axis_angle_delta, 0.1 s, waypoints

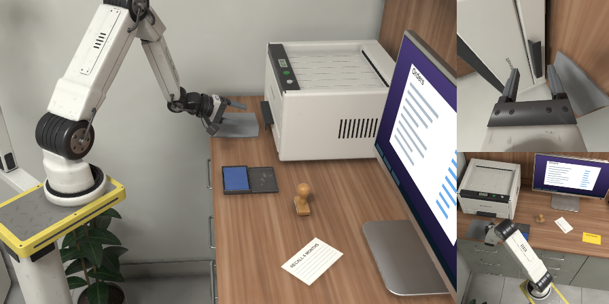R 632 -31 99, 76 -53 -38, -27 27 -92, 47. Camera -328 -849 811, 62 55 -55, 66 -75 0

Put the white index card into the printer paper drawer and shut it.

position: 4.8 1.1 -2.4; rotation: -0.66 -0.31 -0.69 5.8; gripper: 4.6
